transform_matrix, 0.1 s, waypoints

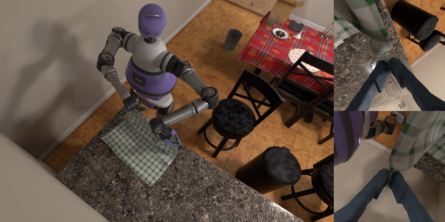R 398 97 176, -35 -41 -84, 93 -1 -38, 3. L 442 490 174, -25 59 -77, -90 14 40, 3. Camera 927 593 1249, -50 -21 -84, -54 84 11
right matrix: -0.145 0.925 -0.351 0.398 0.914 -0.010 -0.405 0.097 -0.378 -0.380 -0.844 0.176; gripper: 0.003
left matrix: -0.345 -0.904 -0.251 0.442 -0.798 0.142 0.585 0.490 -0.493 0.403 -0.771 0.174; gripper: 0.003

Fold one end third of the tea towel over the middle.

right matrix: -0.145 0.925 -0.351 0.398 0.914 -0.010 -0.405 0.097 -0.378 -0.380 -0.844 0.175; gripper: 0.005
left matrix: -0.346 -0.904 -0.251 0.442 -0.798 0.143 0.586 0.490 -0.494 0.403 -0.771 0.174; gripper: 0.005
